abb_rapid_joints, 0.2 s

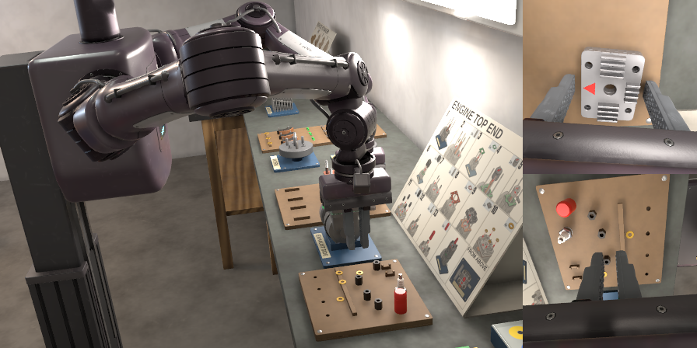R joints 119 47 -123 110 -73 14 60, 459 -225 128, 0 0 -100, -100 -1 0, 12. L joints 100 24 -126 78 -61 15 48, 556 171 16, 0 0 -100, 99 -13 0, 72. Torso joints 752. Base. Camera 278 -1108 630, 3 93 -38, 99 -8 -11
T_ROB_R: MoveAbsJ [118.8,46.6,-122.9,110.2,-72.7,14.1,59.7], vmax, fine, tool0;
T_ROB_R: g_MoveTo 12.4;
T_ROB_L: MoveAbsJ [99.9,24.3,-125.5,78.4,-60.6,14.8,47.8], vmax, fine, tool0;
T_ROB_L: g_MoveTo 72.2;
Set_torso [752.2];
Set_base [0.0,0.0,0.0];

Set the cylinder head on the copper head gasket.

T_ROB_L: MoveAbsJ [99.9,24.5,-125.5,78.7,-60.4,14.6,47.8], vmax, fine, tool0;
Set_base [0.0,0.2,0.0];
